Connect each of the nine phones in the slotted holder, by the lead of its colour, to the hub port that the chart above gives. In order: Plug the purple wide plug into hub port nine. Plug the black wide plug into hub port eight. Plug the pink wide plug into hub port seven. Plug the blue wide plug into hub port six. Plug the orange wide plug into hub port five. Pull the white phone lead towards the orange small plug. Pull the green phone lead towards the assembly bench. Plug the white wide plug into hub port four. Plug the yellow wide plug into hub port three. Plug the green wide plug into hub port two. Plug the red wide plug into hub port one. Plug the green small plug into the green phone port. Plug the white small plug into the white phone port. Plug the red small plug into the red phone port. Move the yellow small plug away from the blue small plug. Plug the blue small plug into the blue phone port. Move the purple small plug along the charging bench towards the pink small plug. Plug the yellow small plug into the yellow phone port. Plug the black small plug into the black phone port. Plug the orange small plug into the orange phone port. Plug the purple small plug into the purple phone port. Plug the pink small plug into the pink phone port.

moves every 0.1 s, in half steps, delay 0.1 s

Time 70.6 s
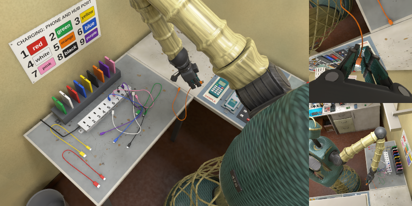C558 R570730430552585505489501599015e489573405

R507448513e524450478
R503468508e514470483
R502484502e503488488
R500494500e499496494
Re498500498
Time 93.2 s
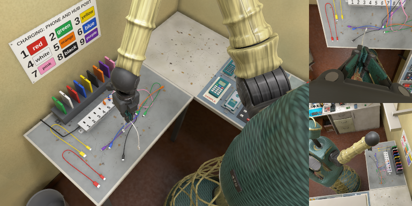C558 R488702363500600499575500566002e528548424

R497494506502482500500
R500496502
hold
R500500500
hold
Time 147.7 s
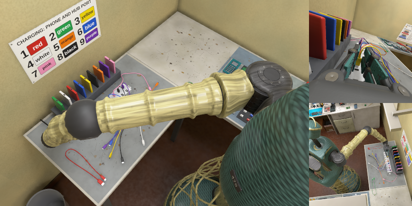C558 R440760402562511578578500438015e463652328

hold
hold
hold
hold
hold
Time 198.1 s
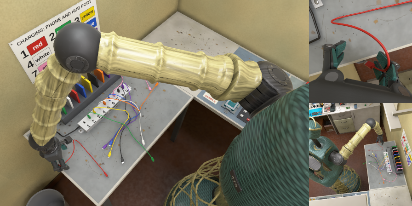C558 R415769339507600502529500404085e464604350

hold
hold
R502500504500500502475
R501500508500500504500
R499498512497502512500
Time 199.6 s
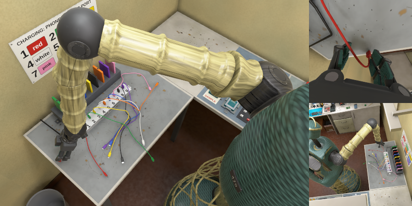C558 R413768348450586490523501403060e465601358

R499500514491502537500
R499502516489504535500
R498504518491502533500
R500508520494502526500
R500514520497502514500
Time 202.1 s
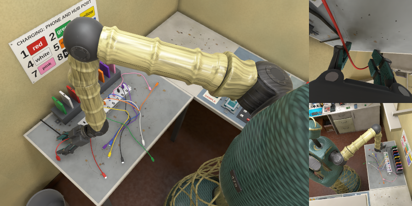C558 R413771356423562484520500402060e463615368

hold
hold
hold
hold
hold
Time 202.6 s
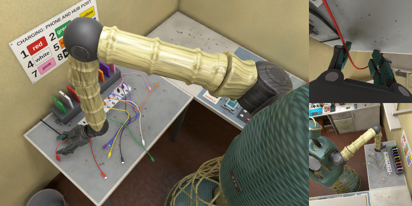C558 R413771356423562484520500402060e463615368

hold
R500494500500500500520
R500488502
R504478502
R506468505
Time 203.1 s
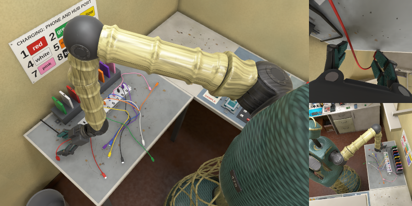C558 R413769357423562484520500402080e463612369

R506458505
R506450505
R508448505
R505448507
R506456505
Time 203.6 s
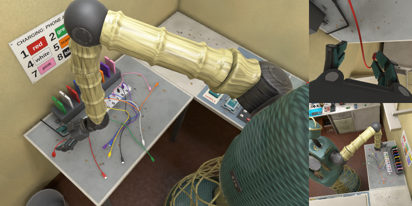C558 R414756358423562484520500402080e467600371

R504464502
R502476500
R502484500
R502492500
hold
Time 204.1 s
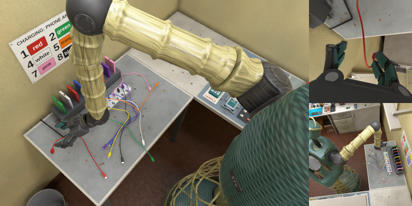C558 R415750359423562484520500402080e469594372

hold
hold
hold
hold
hold
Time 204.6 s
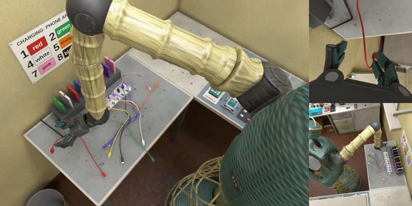C558 R415750359423562484520500402080e469594372

hold
hold
hold
hold
hold
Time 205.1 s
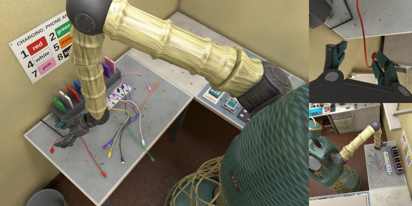C558 R415750359423562484520500402080e469594372

hold
hold
hold
hold
hold
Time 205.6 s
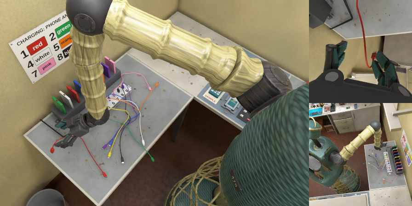C558 R415750359423562484520500402080e469594372

hold
hold
hold
hold
hold
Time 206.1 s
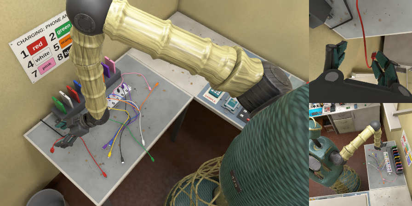C558 R415750359423562484520500402080e469594372

hold
hold
hold
hold
hold
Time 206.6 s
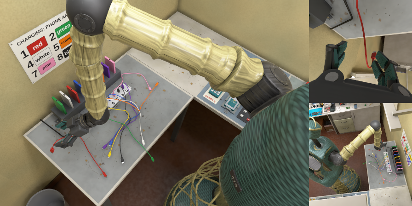C558 R415750359423562484520500402080e469594372

hold
hold
hold
hold
hold
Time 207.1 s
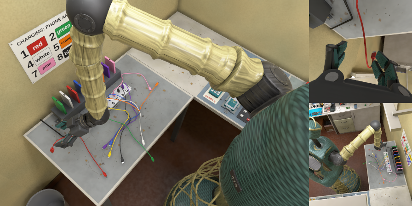C558 R415750359423562484520500402080e469594372

hold
hold
hold
hold
hold
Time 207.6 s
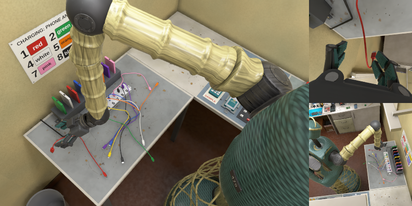C558 R415750359423562484520500402080e469594372

hold
hold
hold
hold
hold
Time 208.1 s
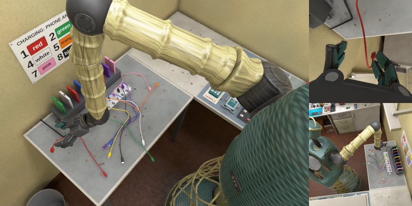C558 R415750359423562484520500402080e469594372

hold
hold
hold
hold
R502504500
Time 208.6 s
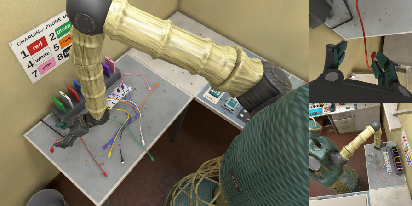C558 R415750359423562484520500402080e469594372

R504510502
R510518503
R514524505
R514524505503500488500
R514520505506500474500
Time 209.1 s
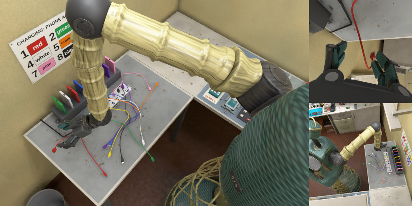C558 R418755360425565485520500402080e468597372

R512510501509500465500
R510502501509500461500
R506498501509500461500
R506498501508500461500
R504498500508502461500
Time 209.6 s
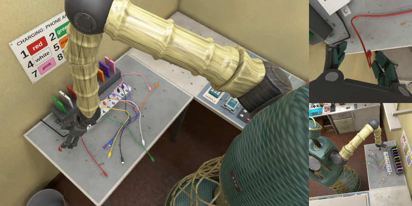C558 R420757360452587490520500402080e470588368

R502496500509500461500
R502496500509500463500
R502498500507500462500
R502498500507500462500
R500498500509500463500
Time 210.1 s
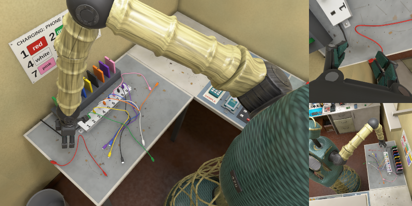C558 R421756361485599497520500402080e471586369

R500498500509500463500
R498498498507500464500
R500500498507500468500
R502502500506500472500
R502502500504500482500
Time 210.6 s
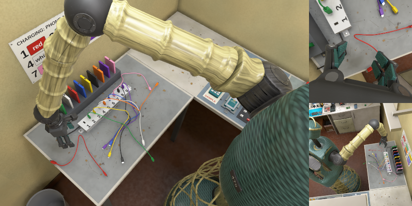C558 R421756361516599504520500402080e468593367

R502504500501500492500
R504502500500500496500
hold
R500498498
hold
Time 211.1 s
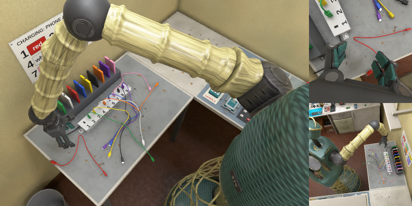C558 R421757361521598504520500402080e468595367

hold
hold
R500490500500500500472
R498478496
R495466486502506502500
R489462471501516506500
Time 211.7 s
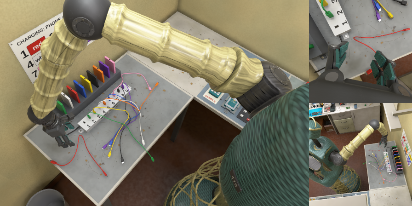C558 R421754360521598504519500402053e469591366

R480478454501530510500
R473500441501544512500
R470516435501550512500
R468524433501548512500
R471538439499542510500
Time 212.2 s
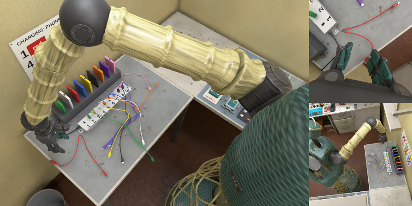C558 R414752346512599500484502401052e468591352

R477554448497534508500
R483564466498520504500
R491566485500508502500
R497550494
R500528496
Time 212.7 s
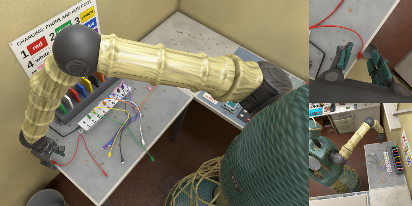C558 R409767337507600498463501407052e464605345

R502512498
hold
R500500504
hold
hold
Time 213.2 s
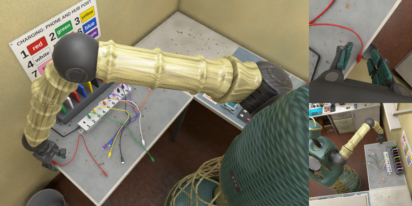C558 R409770337507600498463500407052e464607345

hold
R502502498500500500473
R500504498500500502500
R500510498501500506500
R502512496503500510500
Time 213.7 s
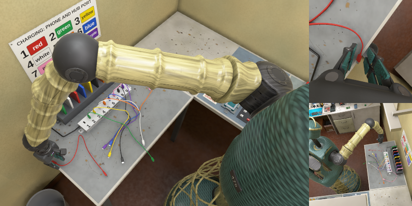C558 R409771336505600498463500407025e463607345

R504514496505502512500
R503514494507502515500
R502516496505502512500
R502514498503502508500
R500510500
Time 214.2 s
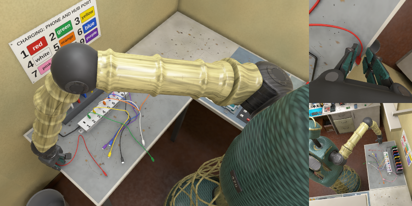C558 R409775336494600502461500408025e464608337

R500508500
hold
hold
R500498500500500500483
hold
